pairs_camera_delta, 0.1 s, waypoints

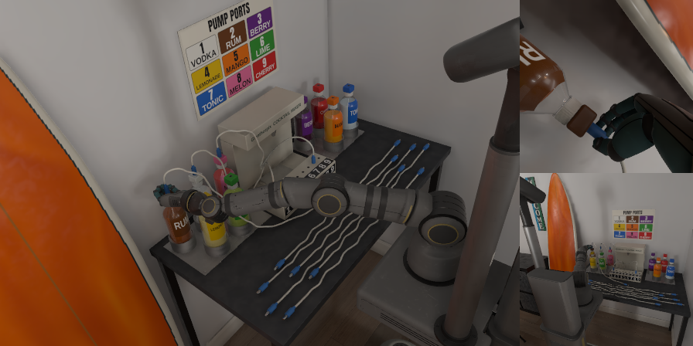R -277 46 1328, -32 -46 83, -94 23 -23, 8, tips 11 30 103, 21 51 106, 5 50 105. Base. Camera 1072, -11 -78 -62

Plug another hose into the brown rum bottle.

position x=+1 y=-1 z=-1 rotation rx=+0.0 ry=+0.1 rz=-0.1 grip=-1 thumb thumb_x=-2 thumb_y=+0 thumb_z=+0 index index_x=-1 index_y=+1 index_z=-1 middle middle_x=+0 middle_y=+2 middle_z=+0 | base forward=+0 left=+0 turn_left=+0.0
